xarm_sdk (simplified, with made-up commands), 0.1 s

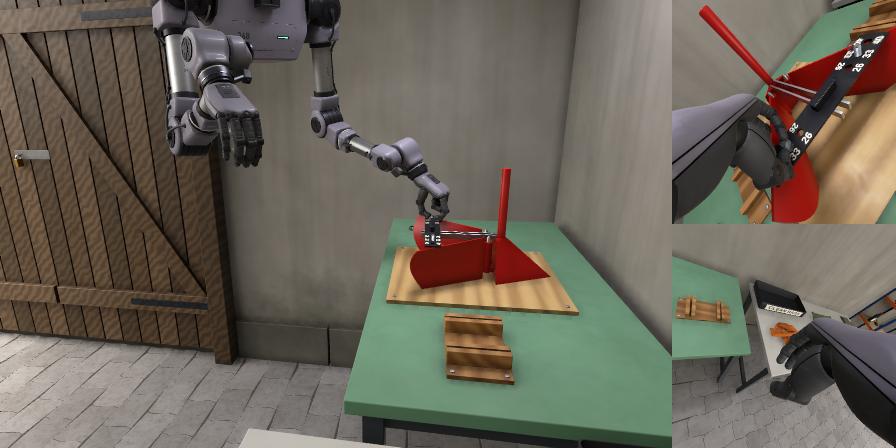R 474 -290 395, 0 0 -100, 100 0 0, 27, tips 15 26 125, 22 68 126, 5 68 125, -13 68 121, -33 69 109. L 397 352 128, -1 1 -100, -95 -30 0, 4, tips 15 -33 108, 22 -59 110, 5 -44 64, -12 -41 58, -27 -38 53. Base. Camera 1238 -678 516, -75 59 -29, 62 78 -3
right.set_servo_cartesian([474.2, -289.7, 394.9, -179.8, 0.2, 89.9])
right.set_gripper_position(239)
right.move_thumb(14.6, 25.8, 124.7)
right.move_index(22.3, 67.6, 125.6)
right.move_middle(5.0, 67.9, 125.5)
right.move_ring(-12.7, 68.4, 121.4)
right.move_little(-32.6, 68.5, 108.9)
left.set_servo_cartesian([397.3, 352.2, 127.7, 179.8, 0.5, -72.5])
left.set_gripper_position(34)
left.move_thumb(15.0, -32.7, 107.9)
left.move_index(21.9, -58.9, 109.7)
left.move_middle(5.0, -44.1, 64.5)
left.move_ring(-11.6, -40.9, 57.6)
left.move_little(-27.3, -38.3, 52.7)
base.move(0.0, 0.0, 0.0)

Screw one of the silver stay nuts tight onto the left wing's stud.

right.set_servo_cartesian([474.1, -290.0, 394.9, -179.9, 0.2, 89.9])
right.set_gripper_position(243)
right.move_thumb(14.8, 25.8, 124.7)
right.move_index(22.6, 68.2, 125.6)
right.move_ring(-13.0, 68.6, 121.9)
right.move_little(-32.8, 68.1, 108.9)
left.set_servo_cartesian([398.8, 351.7, 126.7, 179.7, 0.1, -97.9])
left.set_gripper_position(0)
left.move_thumb(16.7, -40.9, 104.6)
left.move_index(21.0, -48.8, 104.2)
left.move_middle(5.0, -44.1, 62.8)
left.move_ring(-11.5, -41.1, 56.9)
left.move_little(-27.1, -38.6, 52.1)
base.move(0.1, -0.1, 0.0)
